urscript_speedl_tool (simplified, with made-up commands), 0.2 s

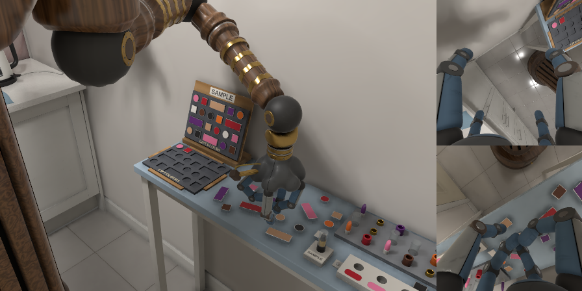R 144 645 735, 1 100 0, 47 -1 88, 25, tips 0 -22 178, 34 0 132, 0 22 179, 17 0 149. L -384 380 1321, 0 100 0, 89 0 -46, 195, tips 0 110 179, 110 0 179, 0 -110 179, -110 0 179. Base. Camera 709, 0 52 86, 100 0 0

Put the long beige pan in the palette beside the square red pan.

right: speedl(in_tool([-0.075, -0.040, 0.025, 0.02, 0.05, 0.21]), a=5)
right: rq_move(223)
right: set_thumb([0.000, 0.000, 0.000])
right: set_index([0.000, 0.000, 0.000])
right: set_middle([0.000, 0.000, 0.000])
right: set_ring([0.000, 0.000, 0.000])
left: speedl(in_tool([0.000, 0.000, 0.000, 0.00, 0.00, 0.00]), a=5)
left: rq_move(0)
left: set_thumb([0.000, 0.000, 0.000])
left: set_index([0.000, 0.000, 0.000])
left: set_middle([0.000, 0.000, 0.000])
left: set_ring([0.000, 0.000, 0.000])
set_base([0.000, 0.000, 0.00])
